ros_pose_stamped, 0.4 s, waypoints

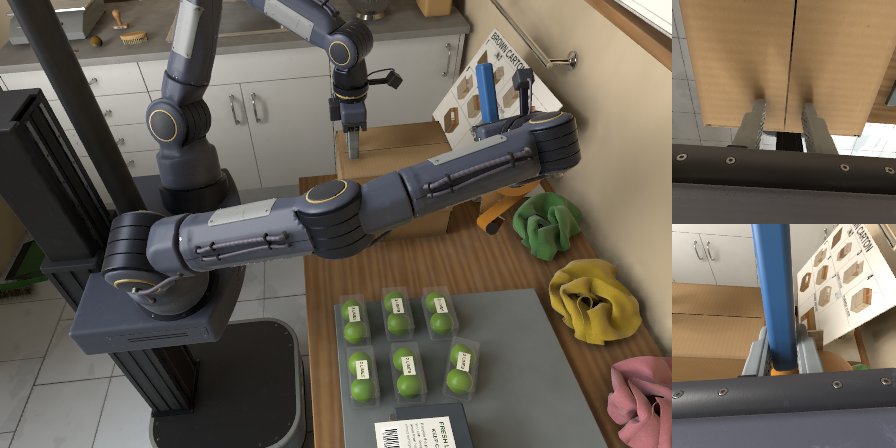R 681 -38 1178, 1 89 -46, 99 6 14, 22. L 440 79 1080, 0 0 -100, -1 -100 0, 36. Base. Camera 351 -725 1657, 4 71 -71, 99 -10 -5
right_pose: {position: {x: 0.6808, y: -0.0375, z: 1.1778}, orientation: {x: -0.558, y: -0.647, z: -0.397, w: 0.336}}
right_gripper: {position: 0.0219}
left_pose: {position: {x: 0.4402, y: 0.0795, z: 1.0802}, orientation: {x: 1.000, y: -0.004, z: 0.002, w: 0.001}}
left_gripper: {position: 0.0365}
base: {forward: 0.0000, left: 0.0000, turn_left: 0.000}

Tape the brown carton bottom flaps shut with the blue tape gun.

right_pose: {position: {x: 0.6852, y: 0.0674, z: 1.2056}, orientation: {x: -0.473, y: -0.568, z: -0.516, w: 0.433}}
right_gripper: {position: 0.0000}
left_pose: {position: {x: 0.4400, y: 0.0807, z: 1.0706}, orientation: {x: 1.000, y: -0.004, z: -0.001, w: 0.002}}
left_gripper: {position: 0.0362}
base: {forward: 0.0000, left: 0.0001, turn_left: 0.000}
